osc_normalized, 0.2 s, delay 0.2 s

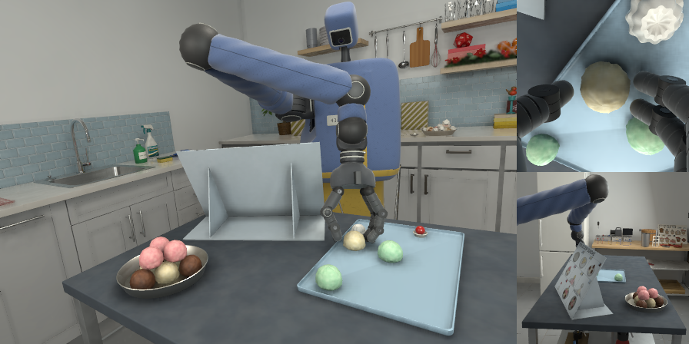R 671 -12 40, 30 -2 -95, -25 96 -10, 58, tips 0 -41 176, 15 39 178, -15 40 178. Camera 1425 -34 371, -94 -26 -20, -25 96 -9

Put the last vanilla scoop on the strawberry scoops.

[-0.002, 0.005, -0.009, 0.000, 0.000, 0.000, 0.65, 0.000, -0.008, -0.003, 0.000, 0.011, -0.003, 0.000, 0.020, -0.006]
